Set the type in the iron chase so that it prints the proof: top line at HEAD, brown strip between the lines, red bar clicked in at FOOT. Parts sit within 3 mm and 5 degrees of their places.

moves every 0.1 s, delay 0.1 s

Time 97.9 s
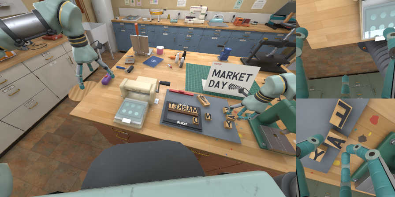C549 R634624326500600500595500470033t500446647i509505647m492505646e645553256 L436573349500600500600500510142t500582647i571459647m429459647e392524294

R498513498
R498511499500500500500
R498507499
R498504499
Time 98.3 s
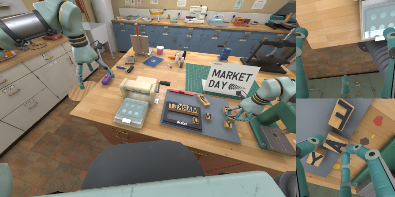C549 R633628325500600500595500470033t500446647i509505647m492505646e644554257 L436573349500600500600500510142t500582647i571459647m429459647e392524294

hold
R499499499
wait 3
Rt500505500
hold
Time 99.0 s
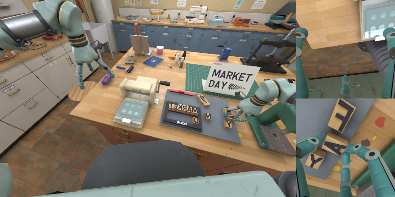C549 R633630326500600500595500470033t500446647i509505647m492505646e644554257 L436573349500600500600500510142t500582647i571459647m429459647e392524294

Rt500505500
Rt500505500
Rt500506500
Rt500508499i500499499m500498500
Rt500508499
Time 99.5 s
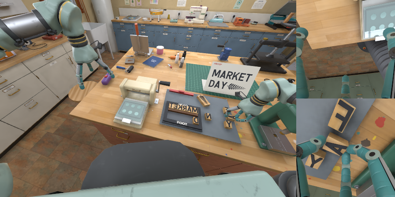C549 R633630326500600500595500470031t500451647i509506647m492506647e644554257 L436573349500600500600500510142t500582647i571459647m429459647e392524294

Ri499497499m499496500
Ri499496499m500495500
Ri499494499m500494500
hold
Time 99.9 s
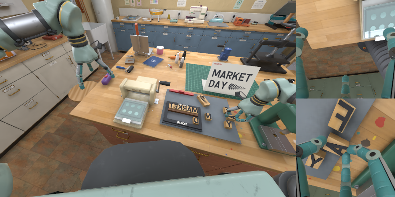C549 R633630326500600500595500470030t500452647i508506647m491506647e644554257 L436573349500600500600500510142t500582647i571459647m429459647e392524294

hold
R499489499
R498479499
R492471498500504500500
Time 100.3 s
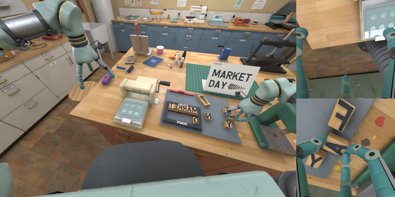C549 R633629326500600500595500470030t500451647i508505647m491505648e644554257 L436573349500600500600500510142t500582647i571459647m429459647e392524294

R483471497500510500500
R464477494500521500500
R447483493500532500500
R432490491500541500500
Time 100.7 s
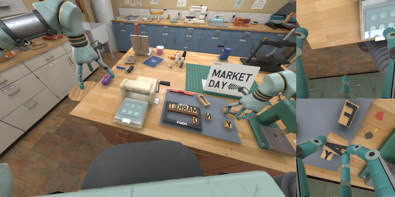C549 R627620325500600500590500457030t500451647i508505647m491505648e645553256 L436573349500600500600500510142t500582647i571459647m429459647e391524294

R425494490499546500500e494499526 Le502501502
R421497489499548500500
R420498489500549500500
R421499489500549500500
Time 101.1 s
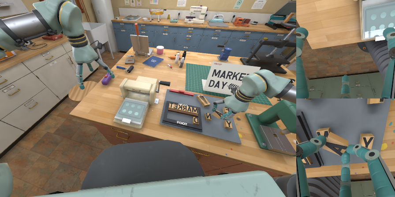C549 R602618322500600500557500418030t500451647i508505647m491505648e643552263 L436573349500600500600500510142t500582647i571459647m429459647e392524294

R421501489500549501500
R423502489500548501500
R427503489500545501500
R441503491500537500500
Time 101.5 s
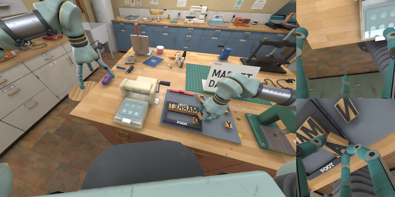C549 R576619318500600500505500400030t500451647i508505647m491505648e637555278 L436573349500600500600500510142t500582647i571459647m429459647e392524294

R458503493500527500500
R477501496500515500500
R490500497500507501500
hold
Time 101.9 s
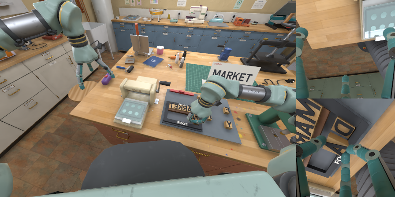C549 R563620316501600500476500403030t500451647i508505647m491505648e629559291 L436573349500600500600500510142t500582647i571459647m429459647e392524294

hold
hold
hold
hold
R499504500501500501500
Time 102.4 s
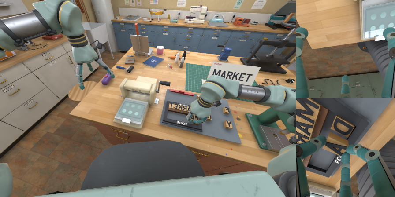C549 R562620316500600500475500403030t500451647i508505647m491505648e628560292 L436573349500600500600500510142t500582647i571459647m429459647e392524294

R500509500501501502500
R500514499
R500515499
R500513498
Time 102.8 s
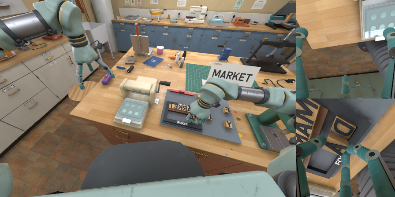C549 R562623316498600500474500403030t500451647i508505647m491505648e629561290 L436573349500600500600500510142t500582647i571459647m429459647e392524294

R501509499
R502505499
R503502499
R502500498
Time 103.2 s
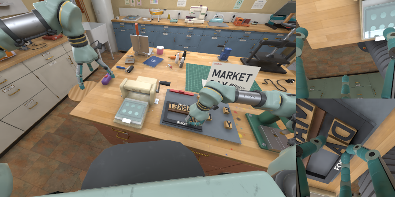C549 R563627316498600500474500404030t500451647i508505647m491505648e629563290 L436573349500600500600500510142t500582647i571459647m429459647e392524294

Rt500500501i500500499m500500498
hold
Rt500501500m499501498
Rt500503499i501499500m499500498
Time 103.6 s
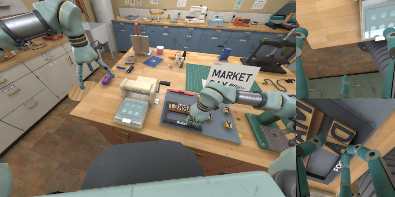C549 R563628316498600500474500404031t500450647i508505646m491505647e630563289 L436573349500600500600500510142t500582647i571459647m429459647e392524294

Rt500505498m500499498
Rt500493499i501497501m501498499
Rt500486500m501497501
Rt500481500i501496501m503495501
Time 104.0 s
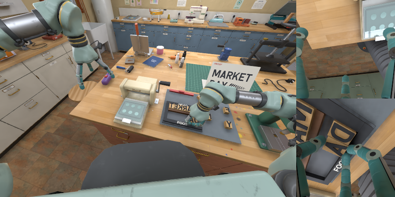C549 R563628316498600500474500404031t500451646i509506646m491506645e630563289 L436573349500600500600500510142t500582647i571459647m429459647e392524294

Rt500493501i500498500m501499502
Rt500504501i499501500m500501501
Rt500509500i498503499
Rt500507500i498504499
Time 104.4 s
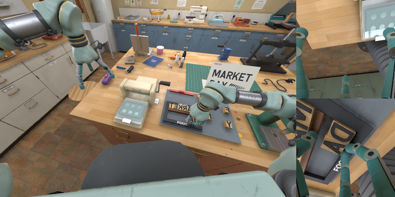C549 R563627316498600500474500404038t500437647i509503647m492503647e630563289 L436573349500600500600500510142t500582647i571459647m429459647e392524294

Rt500508500i500502500
Rt500504500i501500500
Rt500504500
hold
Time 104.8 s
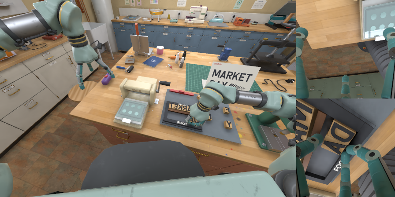C549 R563627316498600501474500404033t500445647i508506646m492504647e630563289 L436573349500600500600500510142t500582647i571459647m429459647e392524294

Rt500499500
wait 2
R499492498
R501485496e502490500
R511480495500501500500
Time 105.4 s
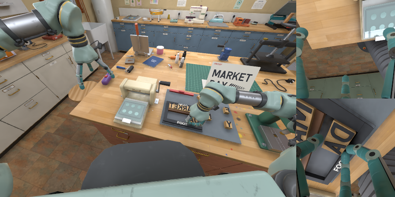C549 R563627316498600500474500404033t500446647i508505646m492504647e630563289 L436573349500600500600500510142t500582647i571459647m429459647e392524294

R526480494
R547484493500503499500
R566488491500503499500
R579495490500504499500
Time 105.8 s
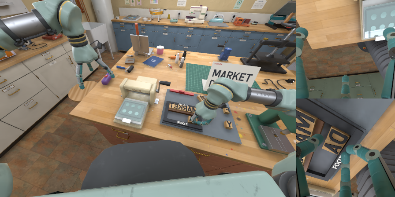C549 R570621314498600500473500404033t500445647i508505646m492504647e635558283 L436573349500600500600500510142t500582647i571459647m429459647e392524294

R584500489500504499500
R583504489500504499500
R577506490500504499500
R562506492500503498500
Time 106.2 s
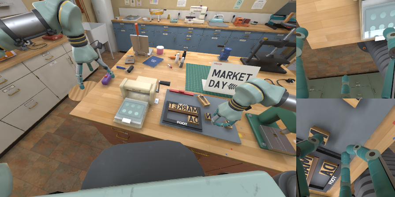C549 R597621312499600500468500405033t500445647i508505646m492504647e644553259 L436573349500600500600500510142t500582647i571459647m429459647e392524295

R544505494
R524502496
hold
hold
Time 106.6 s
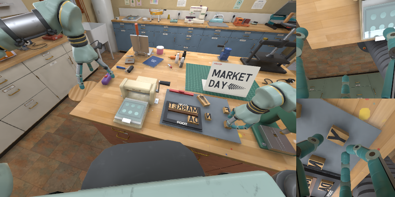C549 R614623310500600500466500406033t500445647i508505646m492504647e646551248 L436573349500600500600500510142t500582647i571459647m429459647e392524295

R499499499
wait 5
R498498499
hold
hold
